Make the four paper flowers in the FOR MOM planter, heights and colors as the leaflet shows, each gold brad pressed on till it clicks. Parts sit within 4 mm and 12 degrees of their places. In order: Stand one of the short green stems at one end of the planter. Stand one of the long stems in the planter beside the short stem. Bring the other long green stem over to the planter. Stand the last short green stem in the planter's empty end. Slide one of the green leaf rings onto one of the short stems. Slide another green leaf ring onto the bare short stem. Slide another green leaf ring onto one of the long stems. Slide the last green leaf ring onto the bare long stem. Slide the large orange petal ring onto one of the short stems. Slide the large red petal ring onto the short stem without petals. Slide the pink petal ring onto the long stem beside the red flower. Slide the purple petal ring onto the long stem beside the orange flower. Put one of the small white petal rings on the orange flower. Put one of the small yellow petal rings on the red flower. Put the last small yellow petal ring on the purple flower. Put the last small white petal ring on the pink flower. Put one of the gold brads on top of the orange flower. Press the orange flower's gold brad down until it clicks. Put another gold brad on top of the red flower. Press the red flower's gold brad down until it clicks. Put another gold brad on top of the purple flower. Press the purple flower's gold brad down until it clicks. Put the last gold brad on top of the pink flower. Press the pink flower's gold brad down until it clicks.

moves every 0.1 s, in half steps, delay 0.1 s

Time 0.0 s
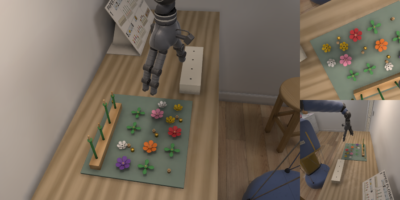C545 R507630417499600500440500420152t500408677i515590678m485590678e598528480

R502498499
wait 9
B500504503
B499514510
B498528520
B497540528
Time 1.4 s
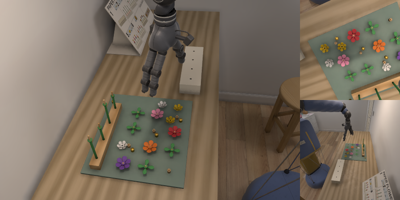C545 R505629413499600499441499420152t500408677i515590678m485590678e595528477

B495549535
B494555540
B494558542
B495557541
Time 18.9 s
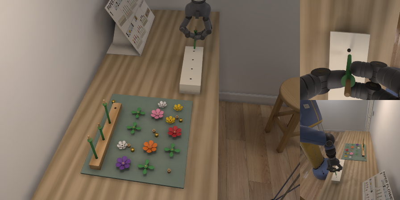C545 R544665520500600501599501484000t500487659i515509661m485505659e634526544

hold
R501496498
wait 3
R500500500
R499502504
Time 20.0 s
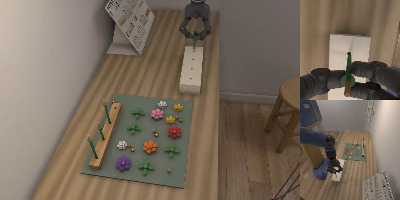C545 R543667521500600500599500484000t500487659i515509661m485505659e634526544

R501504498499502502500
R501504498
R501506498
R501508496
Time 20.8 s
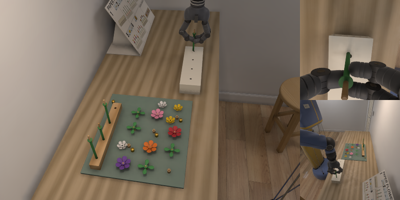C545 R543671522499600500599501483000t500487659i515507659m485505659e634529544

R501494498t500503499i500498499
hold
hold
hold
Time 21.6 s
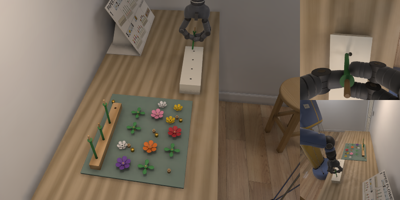C545 R543668521499600499599501483000t500487659i515507659m485505659e634528544

hold
hold
R503498497
hold
hold
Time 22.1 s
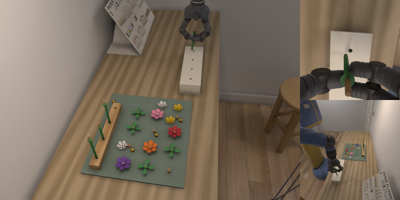C545 R543668519499600499599501483000t500487659i515507660m485505659e634527544

hold
R501496498501498498500
R503498503500498494500
R505500506499500489500
R503502505500502492500
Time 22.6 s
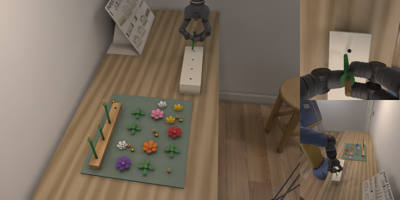C545 R543668520502600499599498484000t500487659i515507660m485505659e632527544

R504502501500500494500
R504502501
R502504499501500498500
R501506496
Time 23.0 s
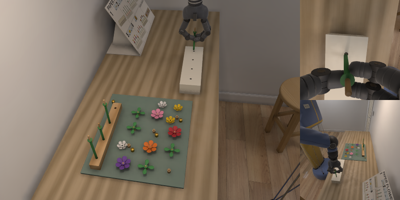C545 R544669521506600499598493484000t500487659i515507660m485505659e629528543

R501508496
R501506498
R501506498
R501506498
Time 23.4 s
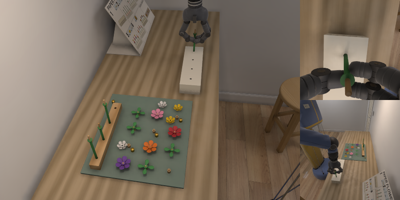C545 R544671521507600499598493483000t500487659i515507660m485505659e628529543

R501506498
R501506496
R501508496
R502508499
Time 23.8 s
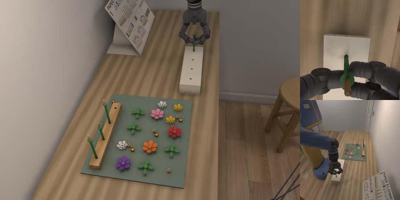C545 R544673521507600499598493484000t500487659i515507660m485505659e627530542

R502506499
R501506496
R501506496
R501506498
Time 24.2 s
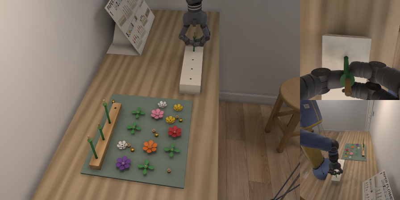C545 R544676521507600499598493483000t500487659i515507660m485505659e627531542

R501506498
R501506496
R501506496
R501508496
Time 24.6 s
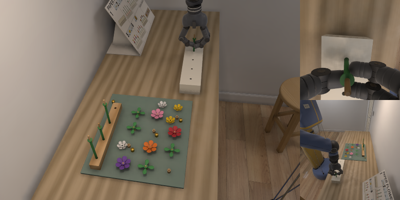C545 R544678521507600499598493483000t500487659i515507660m485505659e626532542

Re492500498
R501500498
R501498498
hold
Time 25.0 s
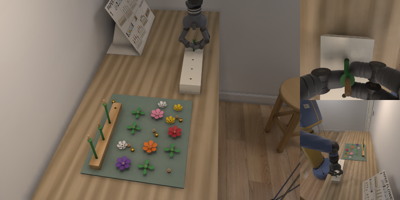C545 R544679521507600499598493483000t500487659i515507660m485505659e625532542

hold
Ri500499500
Rt500501500i500499500
Rt500498500i500502500m500502500
Rt500497500i500503500m500503500
Rt500495500i500504500m500505500
Rt500492500i500509500m500511500
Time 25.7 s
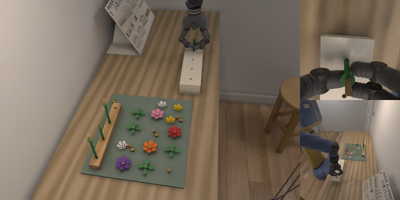C545 R544680521507600499598493483001t500485659i515510660m485507659e625532542

Rt500486500i500516500m500518501
Rt500490500
hold
Rm500504500
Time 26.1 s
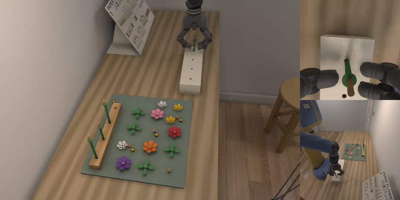C545 R544680521507600499598493484029t500473659i515524660m485524660e625532542

Rm500502500
hold
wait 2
R498486493
R494466486
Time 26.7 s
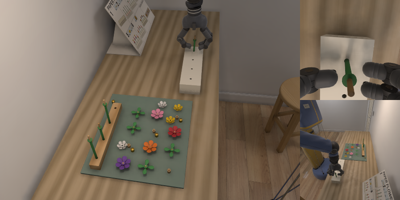C545 R544680521507600499598493483032t500472659i515526660m485526660e625532542

R480452469
R464450445
R451454427
R446462421e435488480
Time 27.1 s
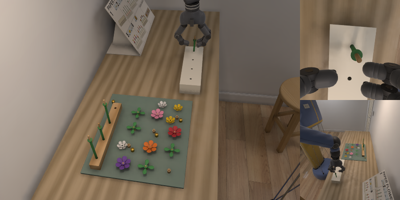C545 R539671514506600499598493484032t500472659i515526660m485527660e622529541

R443470420502500501500e430490477
R441474419501500502500e433496474
R441478419e431502471
R438480421499500502500e430504469
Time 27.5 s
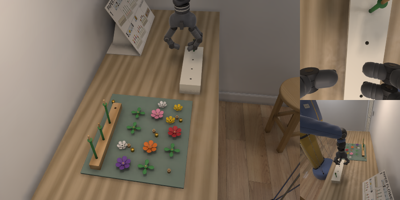C545 R526665497506600500598494483032t500472659i515526660m485527660e607526536

R436482420e427502465
R434484420499500502500e426500463
R434488422
R433490424501500502500
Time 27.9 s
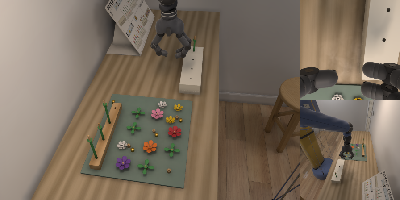C545 R514661482505600500598495483032t500472659i515526660m485527660e591526528

R433490424
R433492425499500504500
R431494425e432508448
R431494425501500502500e428506441
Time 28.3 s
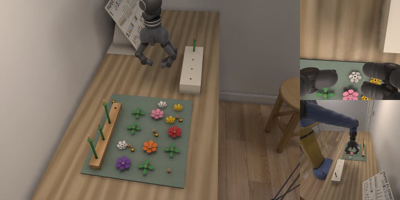C545 R496660463504600500599496483032t500472659i515526660m485527660e575528517

R431492425501500502500e431508437
R431492425e437510437
R431492425501500504500e436508435
R433498424e437516431
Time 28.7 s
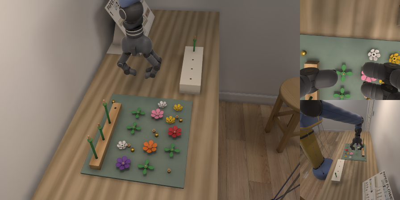C545 R480658447502600500599498483032t500472659i515526660m485527660e559528502

R429488424e439508425
R433496425e443512424
R430492427501500504500e446512423
R434494428e447514419
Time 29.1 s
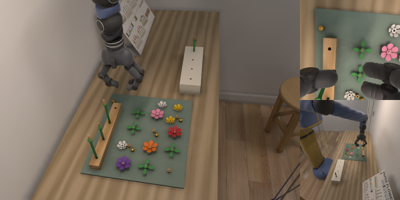C545 R464658430502600500599498483032t500472659i515526660m485527660e546530486

R441490438
R459500450
R474498467
R487496481
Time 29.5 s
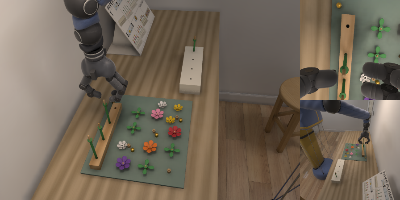C545 R452657418501600500599499483032t500472659i515526660m485527660e537531470

R494496492
hold
hold
hold
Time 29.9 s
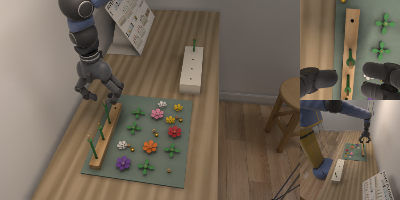C545 R449657415500600500599500483032t500472659i515526660m485527660e535532467

R501516496t500506500i500495500m500495500
R501534496499500502500
R503548497499500504500i500495500m500495500
R502550499499500504500t500503500i500495500m500495500
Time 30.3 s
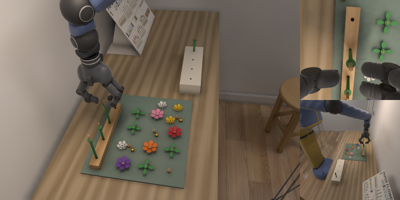C545 R449661414500600500599500483025t500476659i515523660m485523660e535535467

R503544497t500502500i500495500m500495500
R503532497t500502500i500495500m500495500
R503520497t500503500i500495500m500495500
R501508496t500504500i500495500m500495500
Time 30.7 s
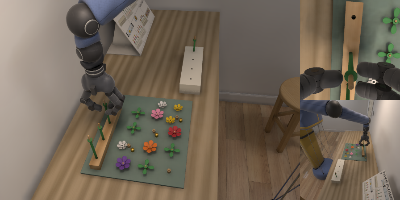C545 R449671415499600499599501483016t500479659i515517660m485518660e536541467

R501500498t500504500i500495500m500495500
Rt500504500i500495500m500495500
Rt500504500i500495500m500495500
Rt500505500i500495500m500495500
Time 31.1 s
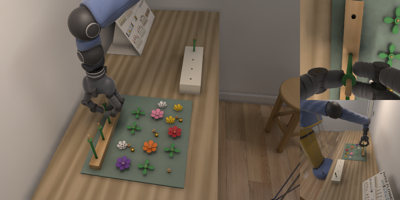C545 R449673415498600499599502483007t500483659i515512660m485513660e536542467

Rt500505500m500496500
Rt500500499i500499499m500499499
Rt500501498i500498498m500499499
hold
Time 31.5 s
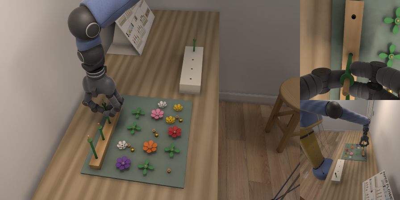C545 R449673415498600499599502483000t500487660i515509661m485507660e536542467

R501492496t500503498i500497499m500498499
R501486496
R502482499
R502480499i500497499
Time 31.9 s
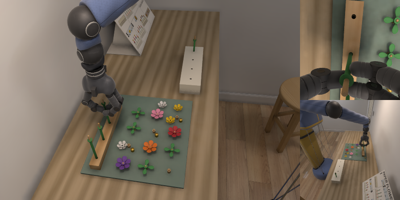C545 R449672414498600499599502483000t500487658i515509660m485506659e536541467

R501484498
hold
hold
hold
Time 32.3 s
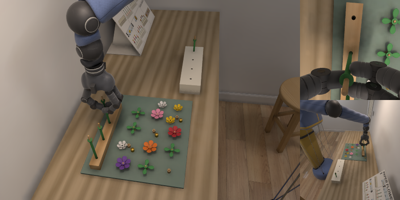C545 R449669415498600499599502483000t500487658i515508660m485506659e536540467

R503480497
R506464500
R516468509
R531482522e514486529
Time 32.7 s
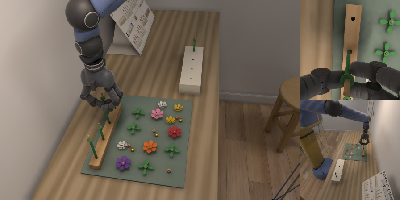C545 R450665415498600499599502483000t500487658i515508660m485506659e536537469

R552486541
R569486554
R580488562
R581488564
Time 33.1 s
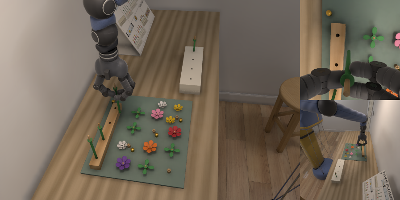C545 R462662425497600499599502483000t500487658i515508660m485506659e543534482

R582486562501500498500
R580486562502500499500
R579488563e560482566
R580490566t500502499i500496498
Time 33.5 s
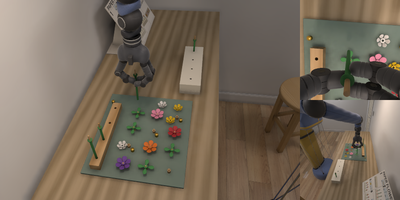C545 R478660438497600500599503483000t500487658i515508660m485506659e557531500

R578490565501500498500
R578492567
R576494567502500499500
R576494567
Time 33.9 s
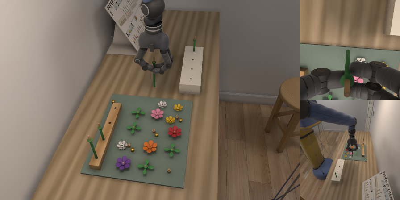C545 R498658456497600501599503483000t500487658i515508660m485506659e573527516

R575496569
R575496571
R575496571
R572498572502500499500e580486541
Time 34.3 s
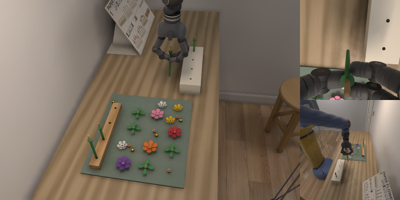C545 R514658472497600501599503483000t500487658i515508660m485506659e592527528

R570500573e579486536
R570500571e587496537
R570500571t500502500e593500536
R567500568t500501500i500497498m500501500e588502528
